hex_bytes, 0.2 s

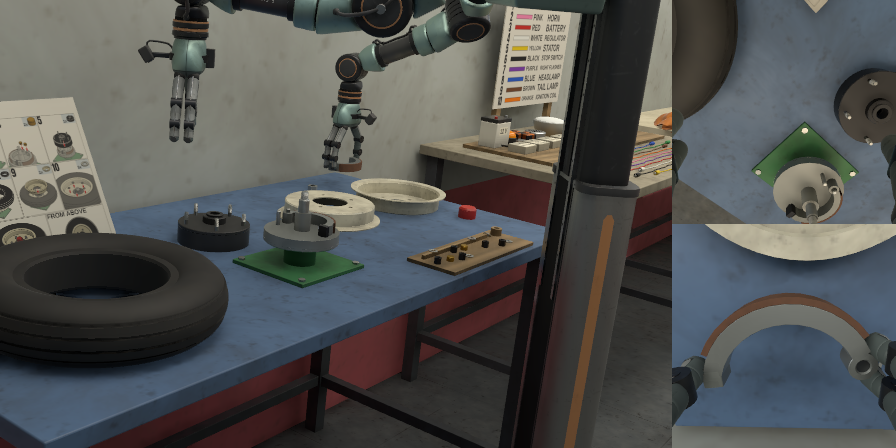R 62 454 2233, 0 100 0, -56 0 -83, 102, tips 0 -60 146, 12 60 147, -12 59 147. L -231 272 1507, 0 100 0, -5 0 100, 126, tips 0 75 145, 12 -74 147, -12 -74 147. Base. Camera 528, 2 27 96, 100 -9 0

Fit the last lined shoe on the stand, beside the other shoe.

7FC7FE8038008008004EF8008008008008008008008008008038018008008008000008008008008008008008008008007398DC8B9
